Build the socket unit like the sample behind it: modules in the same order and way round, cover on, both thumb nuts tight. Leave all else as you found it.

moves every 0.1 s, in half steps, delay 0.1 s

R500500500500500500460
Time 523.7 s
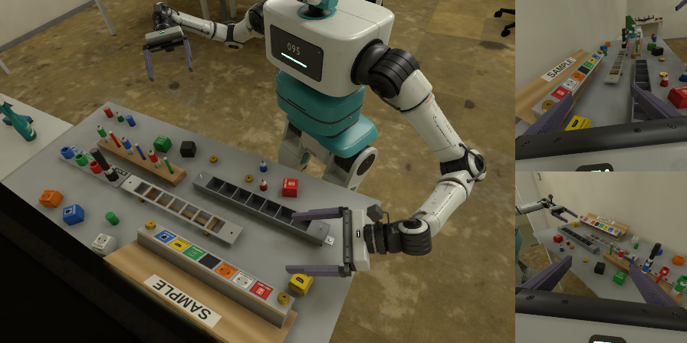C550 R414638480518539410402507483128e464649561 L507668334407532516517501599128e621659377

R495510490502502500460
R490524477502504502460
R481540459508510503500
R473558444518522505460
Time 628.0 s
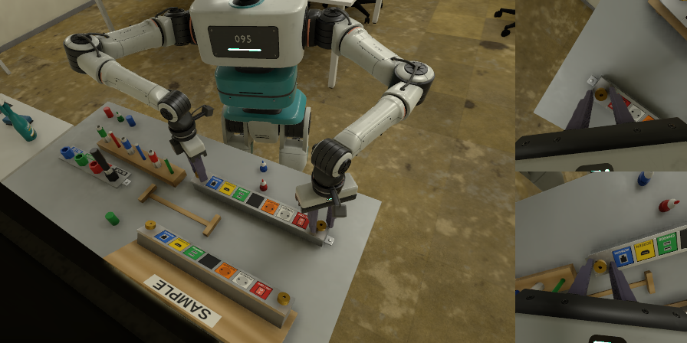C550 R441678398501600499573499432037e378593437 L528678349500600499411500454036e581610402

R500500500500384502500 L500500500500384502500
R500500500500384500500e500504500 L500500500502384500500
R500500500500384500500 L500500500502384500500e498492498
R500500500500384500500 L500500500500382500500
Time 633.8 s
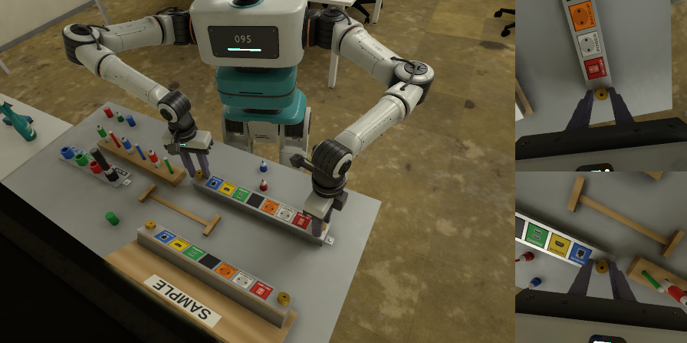C550 R441678398500600499400500501036e380588437 L528678348500600500538501593036e581609402

R500500500500384500500 L500500500500382500500
R500500500500384500500 L500500500500384500500e500494500
R500500500500384500500 L500500500500384502500
R500500500498384500500 L500498500500384502500
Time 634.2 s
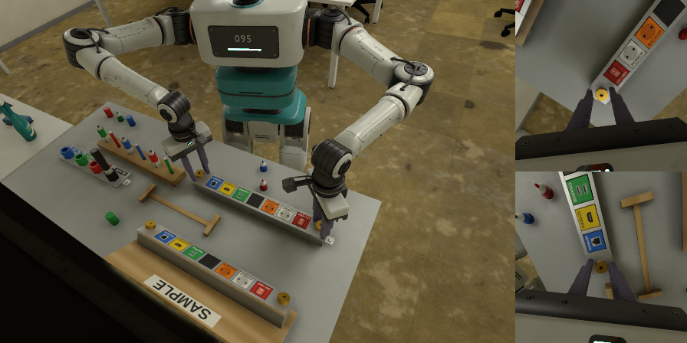C550 R441678398501600499435500424036e379590437 L528678348500600500452500588036e581609402

R500500500498386500500e496506502 L500500500500384500500
R500500500500386502500 L500500500502382500500
R500500500500384502500 L500500500500382500500
R500500500500384500500e498506500 L500500500500384500500
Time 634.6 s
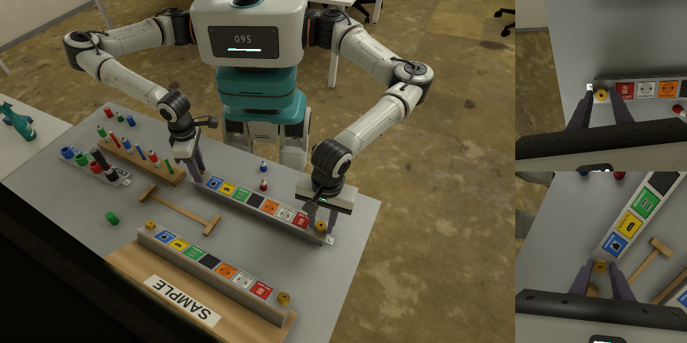C550 R441678398500600499505499400036e379591437 L528678348500600500405500530036e581609402

R500500500500384500500 L500500500500384500500
R500500500500384500500 L500500500500384502500e500494498
R500500500500384500500e498506500 L500500500500384502500
R500500500500384502500 L500498500500384500500
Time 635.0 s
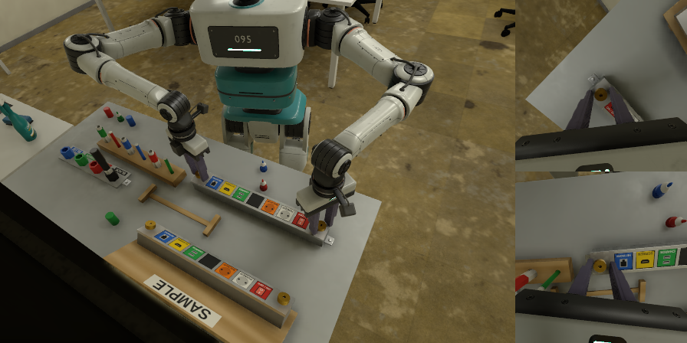C550 R441678398501600499586499449036e378593437 L528678348500600500422499437036e581609402

R500498500498384502500 L500500500502382500500
R500500500500384500500 L500502500502382500500
R500500500500384500500e496504502 L500500500500384500500
R500502500500392502464 L500498500500392500464
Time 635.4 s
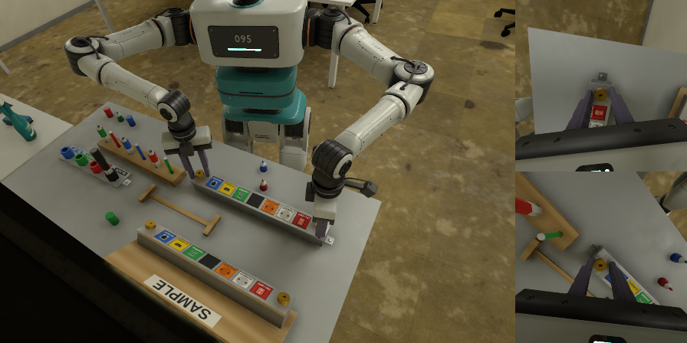C550 R441678398501600499594499534036e378595437 L528678348500600500500500400036e581609402

R500500500500434502500 L500500500500432500500
R500500500500476500500 L500500500500476500500
hold
hold
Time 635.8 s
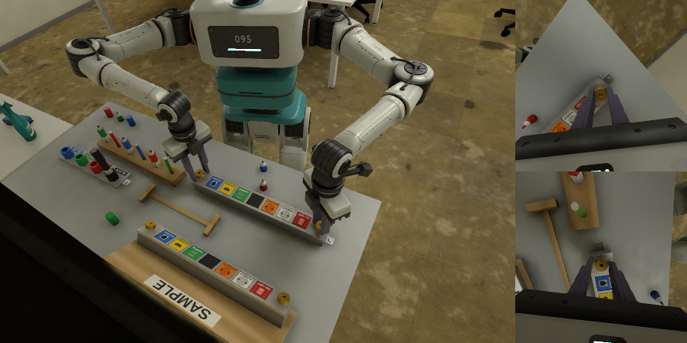C550 R441678398500600499573500569027e378595437 L528678349500600500540500408026e581609402

hold
hold
hold
R500500500500550500500 L500500498500548500500
R500500500500598500500e502492500 L500500498498598500500
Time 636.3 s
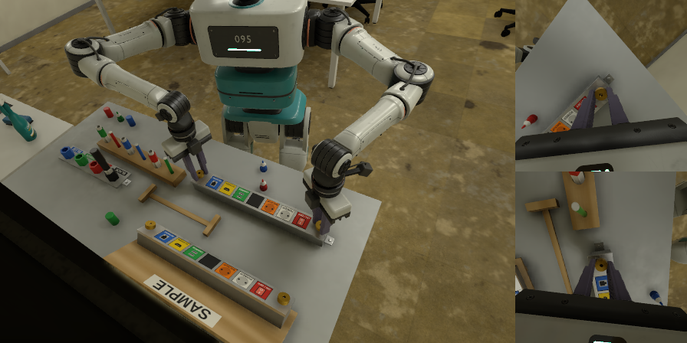C550 R441678398500600499582500557026e378595437 L528678349500600500527500404025e581609402

R500500500500614500500 L500500498498616500500
R502500500500616498500 L502500498500618500500
R502500500500616498500e502492500 L500500498498618500500
R504500502500616498500 L500500498498618500500
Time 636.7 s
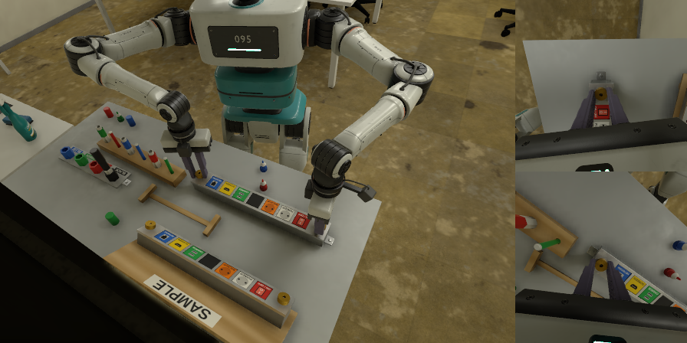C550 R440678398500600499599500485026e378594437 L528678349500600500452500412025e581609402

R504500502500616498500 L500500498498616500500
R506500500500616498500e502494500 L500500498498616500500
R506500500500616498500 L500500498498618500500
R506500500500616496500e504492500 L500500498498618500500
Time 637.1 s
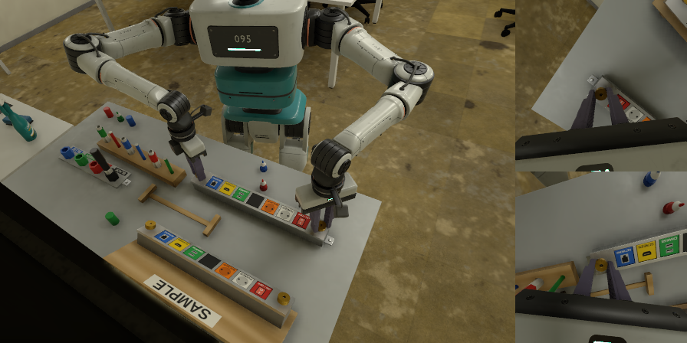C550 R440678398499600499542500409026e379592437 L528678349500600500400500492025e581609402

R508500497500616496500 L500500498500616500500
R508500497500616498500 L500500498500616500500
R508500495498616498500e504490500 L500500498498616500500
R508500495498616498500e502484502 L500500498498618500500
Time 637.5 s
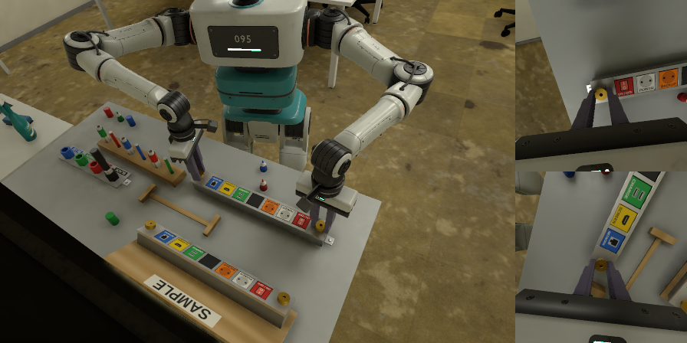C550 R440678399499600500457500409026e380590437 L528678349500600500430500571025e581609402

R507500493498616496500 L500500498500618500500
R507500493498616498500 L500500498500616500500
R505500494496616498500 L500500498500616500500
R505500492496616498500 L500500498500616500500
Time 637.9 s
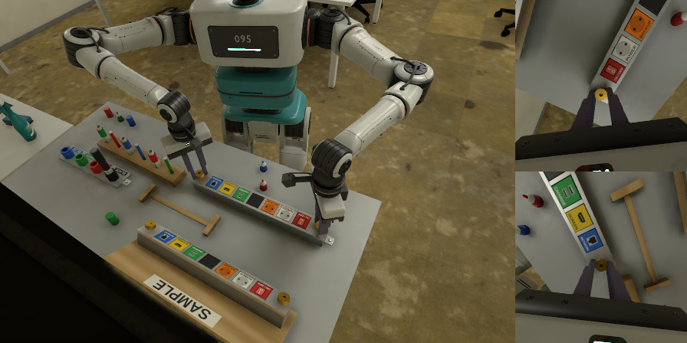C550 R440678399500600500403500474026e380588437 L528678349500600500510500600025e581609402

R505500492498616498500e506486500 L500500498498616500500
R503500492498616498500e508482499 L500500498498618500500
R503500492498616500500e508484499 L500500498500618500500
R501500492498616500500e508486499 L500500498500616500500
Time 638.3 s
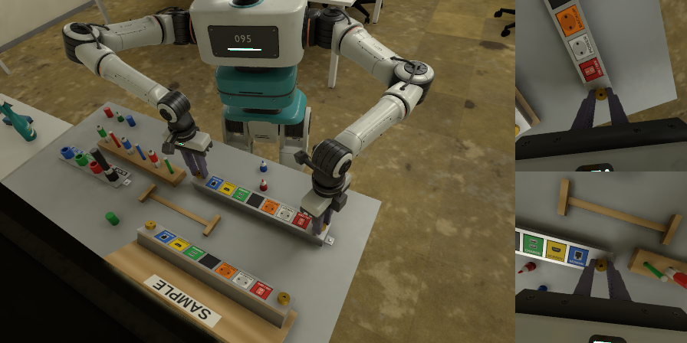C550 R441678399500600500418500558026e381585437 L528678349500600500583500556025e581609402

R501500492498616500500 L500500498498616500500
R500500494498616500500 L500500498498616500500
R500500494498618500500 L500500498500616500500e500490500
R500500494498610500510 L500500498500610498511
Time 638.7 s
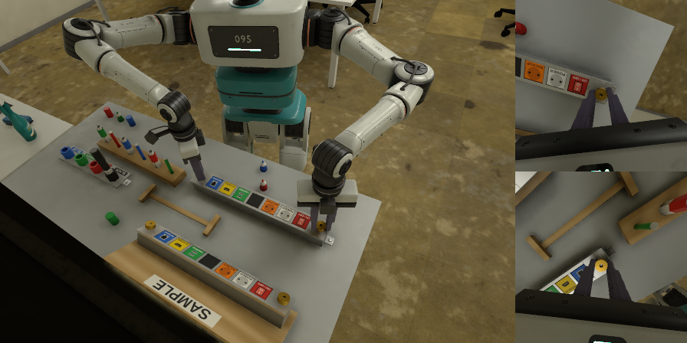C550 R441678399501600500481500598026e382583437 L528678349499600500598501483025e581609402

R500500496498568500500 L500500498498568500500
L500500498498524500500
hold
hold
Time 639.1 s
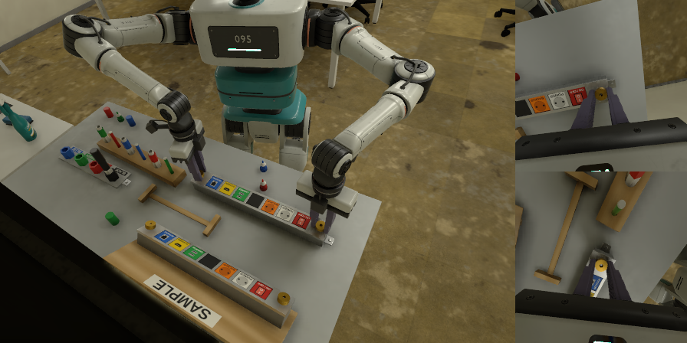C550 R441678398500600499522501598036e383581437 L528678348500600499583500444036e581608402

R500500498500500500500
R500500500
hold
hold
hold
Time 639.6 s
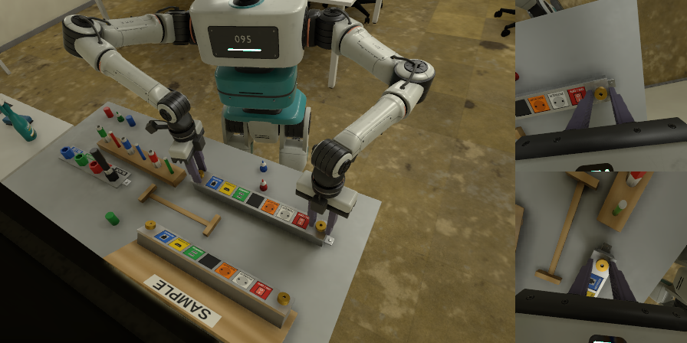C550 R441678398500600499522501598036e383581437 L528678348500600499583500444036e581608402

R500500500500452500500 L502500502502452500500
R500500500500404500500e494508500 L502500502502404500500
R500500500498386500500 L500502500500386500500
R500500500498384500500 L500500500500384500500
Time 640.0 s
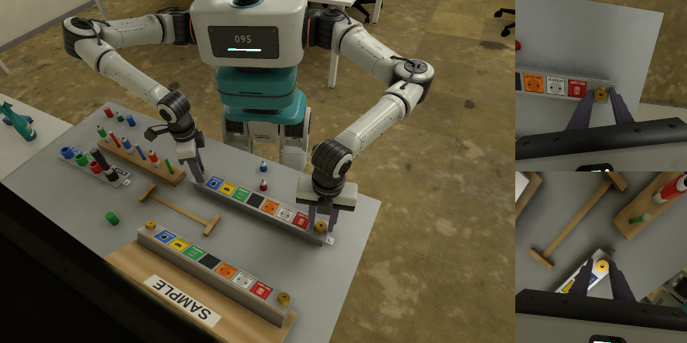C550 R441678398501600499466501594036e382583437 L528678348500600500600500498036e581608402

R498502500500384502500 L500500500500382502500
R500500500500384502500 L500500500500384502500
R500500500500384500500e496508500 L500500500500384500500
R500500500500384500500 L500500500500384500500
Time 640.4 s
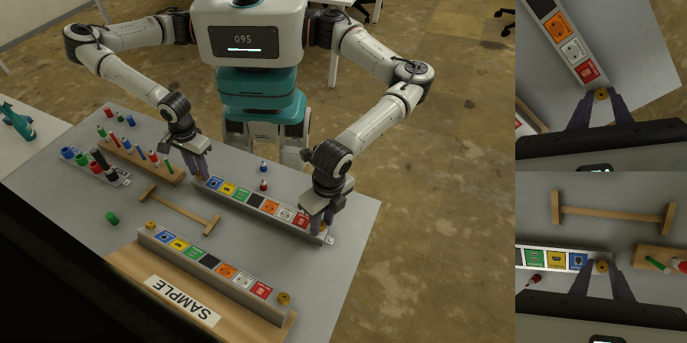C550 R441678398500600499406501534036e381586437 L528678349500600500565500576036e581609402

R500500500498384500500 L498500500500384500500
R500500500500384500500 L500500500500384502500
R500500500500384500500e496508500 L500500500500384502500
R500500500500384500500 L500500500500384500500
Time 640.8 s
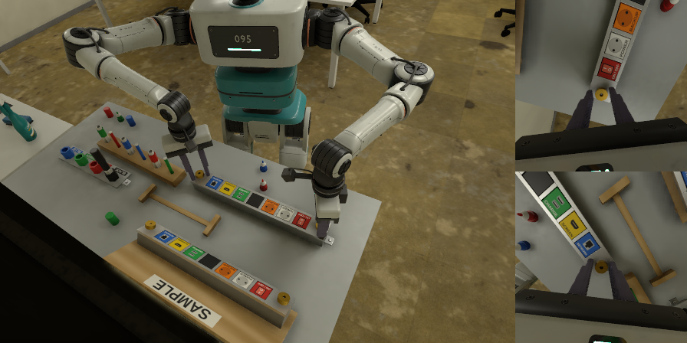C550 R441678398500600499413500450036e380589437 L528678349500600500484500599036e581609402

R500500500500384500500 L500500500500384500500e500496500
R500500500500384500500 L500500500500384500500
R500500500498384500500 L500500500500384502500
R500500500498384500500e500506500 L500500500500384502500
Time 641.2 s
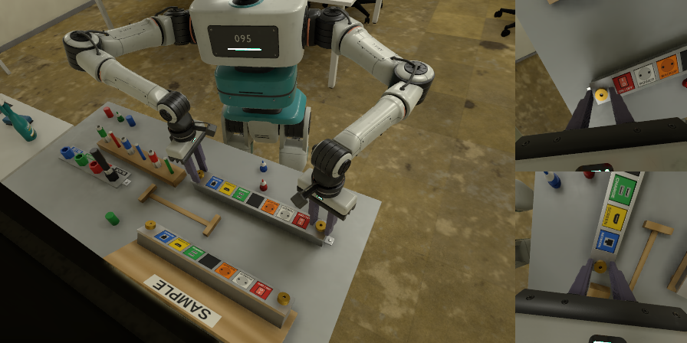C550 R441678398501600499483499401036e379591437 L528678349500600500414500551036e581609402

R500500500500384502500 L502500500500382500500
R500500500500384502500 L500500500500382500500e500498500
R500500500500384500500 L498500500500384500500
R500500500500384500500 L500500500500384500500
